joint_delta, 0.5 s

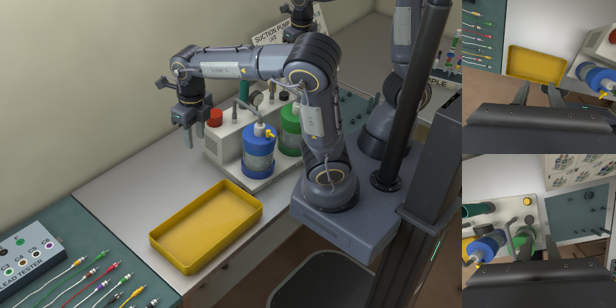R joints -49 24 -43 100 -4 65 17, 430 -159 298, 0 0 -100, -13 -99 0, 27. L joints 47 0 30 103 -20 73 -2, 350 377 324, -1 0 -100, 17 -99 0, 39. Torso joints 580. Base. Camera -383 999 1121, 52 -54 -66, -72 -70 0

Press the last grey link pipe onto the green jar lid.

R545351442552395531424500 L500500500500499500501500 B500500500
